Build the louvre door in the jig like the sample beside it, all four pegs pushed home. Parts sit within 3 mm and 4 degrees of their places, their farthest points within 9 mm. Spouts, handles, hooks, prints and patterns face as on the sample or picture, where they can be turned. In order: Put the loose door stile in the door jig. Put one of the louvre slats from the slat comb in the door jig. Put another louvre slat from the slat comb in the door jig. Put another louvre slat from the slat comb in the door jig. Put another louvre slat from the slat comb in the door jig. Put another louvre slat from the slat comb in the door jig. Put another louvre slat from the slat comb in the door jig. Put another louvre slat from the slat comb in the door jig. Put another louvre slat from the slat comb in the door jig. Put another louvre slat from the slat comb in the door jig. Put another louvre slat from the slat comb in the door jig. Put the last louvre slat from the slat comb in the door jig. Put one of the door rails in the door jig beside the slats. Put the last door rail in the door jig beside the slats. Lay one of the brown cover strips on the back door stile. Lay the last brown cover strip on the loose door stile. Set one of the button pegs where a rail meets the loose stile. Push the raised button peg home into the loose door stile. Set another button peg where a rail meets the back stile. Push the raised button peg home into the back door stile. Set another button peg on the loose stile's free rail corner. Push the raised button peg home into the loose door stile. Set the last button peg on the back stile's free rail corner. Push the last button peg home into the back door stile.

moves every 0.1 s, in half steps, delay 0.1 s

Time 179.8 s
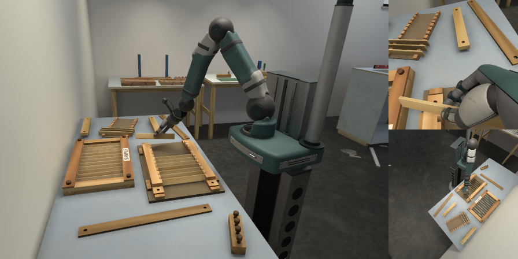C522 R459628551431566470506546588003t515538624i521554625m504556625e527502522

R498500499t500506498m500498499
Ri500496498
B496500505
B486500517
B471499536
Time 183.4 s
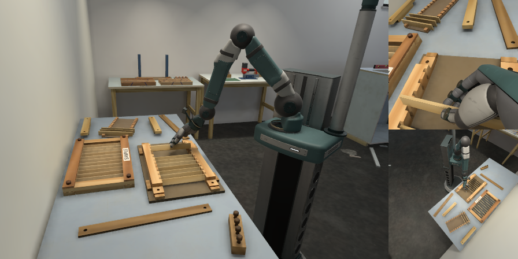C522 R480634535440564452479545587003t515538624i521554625m504556625e549507528

R506516492500498497500
R502514491499498494500
R500516490499498494500
R501522488499498494500
R502528487
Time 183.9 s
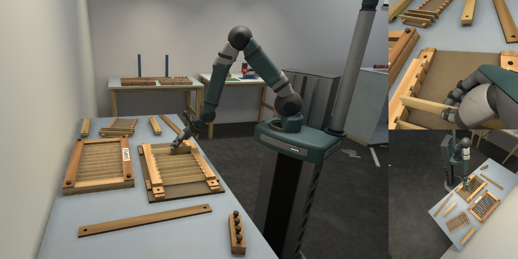C522 R481639532443565451479546586003t515538624i521554625m504556625e546510528

R502528487498500499500
R502518491
R501506496500500500500
R500500500
hold
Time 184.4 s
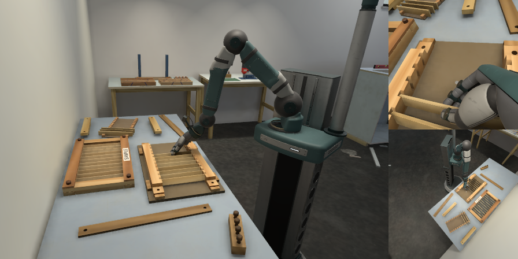C522 R481643531443565450479547585003t515538624i521555625m504556625e543512527

Rt500504499i500497499
Rt500501500i500499500m500499500
Rt500499500i500501500m500501500
Rt500497500i500503500m500503500
Rt500497500i500504500m500504500
hold
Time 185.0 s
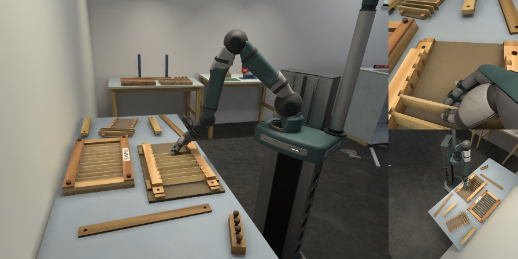C522 R481643531443565450479547585008t515535624i521557625m504557625e543512527

hold
Rm500503501
R500498500
R497484508m500504501
R495466514503500500500
R495442514i500501500m500501500
